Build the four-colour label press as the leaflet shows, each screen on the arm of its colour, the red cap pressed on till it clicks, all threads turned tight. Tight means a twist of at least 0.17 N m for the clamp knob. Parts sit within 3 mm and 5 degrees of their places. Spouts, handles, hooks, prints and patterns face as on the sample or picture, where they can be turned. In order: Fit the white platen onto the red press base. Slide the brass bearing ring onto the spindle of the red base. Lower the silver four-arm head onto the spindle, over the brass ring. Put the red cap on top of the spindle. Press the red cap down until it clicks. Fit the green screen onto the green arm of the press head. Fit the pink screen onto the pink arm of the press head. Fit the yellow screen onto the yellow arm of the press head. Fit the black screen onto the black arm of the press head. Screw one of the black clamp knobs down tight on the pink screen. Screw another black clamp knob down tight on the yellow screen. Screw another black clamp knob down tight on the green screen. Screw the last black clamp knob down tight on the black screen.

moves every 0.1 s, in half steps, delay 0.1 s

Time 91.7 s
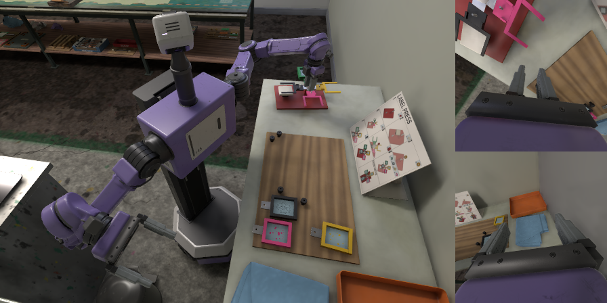C551 R457637293588536468467497406094e372689332 L586691502500600501536500407027e517663544

L465494365500476500500
L464496367498476499500e573502470
L464498367498476499500
L464500367497476501500
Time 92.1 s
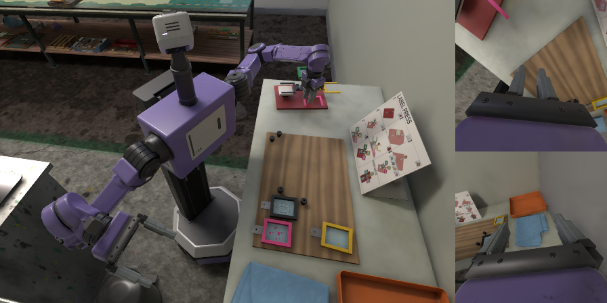C551 R457637293588536468467497406094e372689332 L580690479501600501549500413027e528665540

L464502367497476501500
L466504368499476502500
L466506368499478502500
L464508367498478499500
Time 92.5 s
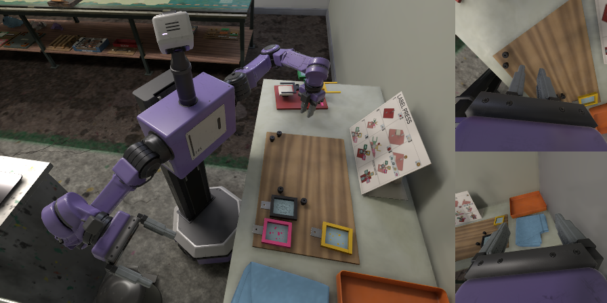C551 R457637293588536468467497406094e372689332 L574690456500600501561501421027e544663531

L464510367498476499500
L464510367498476499500
L464512367497476501500e572466392
L464516367497476501500e565476381
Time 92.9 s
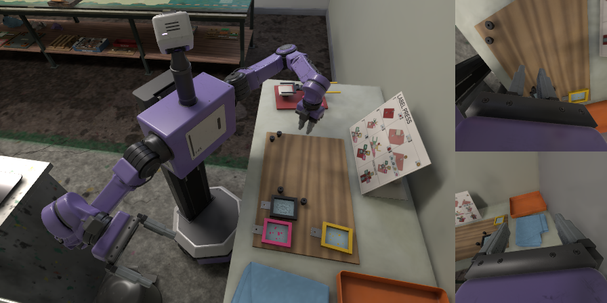C551 R457637293588536468467497406094e372689332 L568692433501600501572500430027e558655517

L464518367497476501500
L464520367497476501500
L463522369497478501500
L463526369498478499500
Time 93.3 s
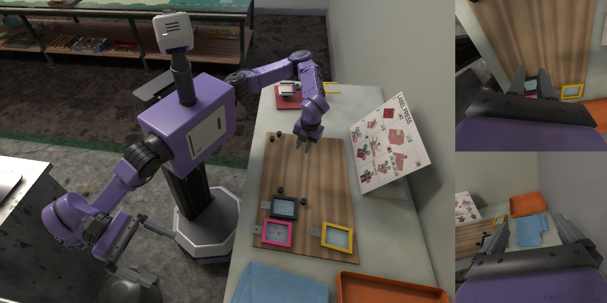C551 R457637293588536468467497406094e372689332 L562695410500600501581501441027e569651496

L465528370498478499500
L465532370498476499500
L465536370498476499500
L466540372498476499500
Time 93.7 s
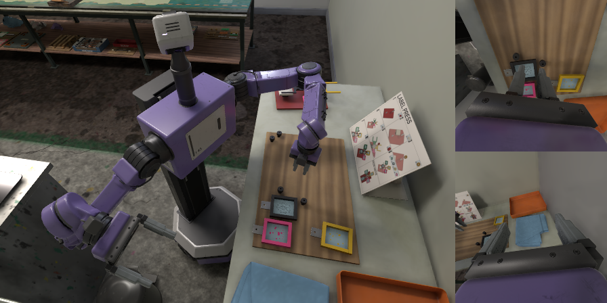C551 R457637293588536468467497406094e372689332 L556700388500600501588501453027e573651472

L466546374498478499500
L467552377498478499500
L467560381498480499500
L469566388498480499500
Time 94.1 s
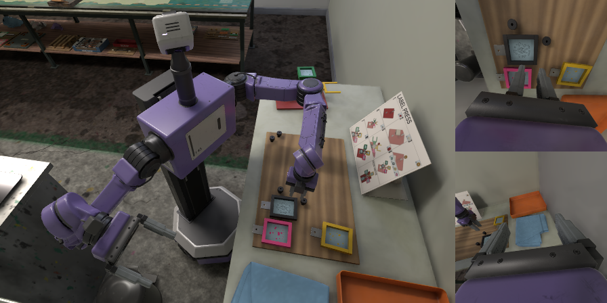C551 R457637293588536468467497406094e372689332 L550708366500600502594501465027e570655450

L475574401496482499500
L478578415496484499500
L484578434498488499500
L490576453498492499500
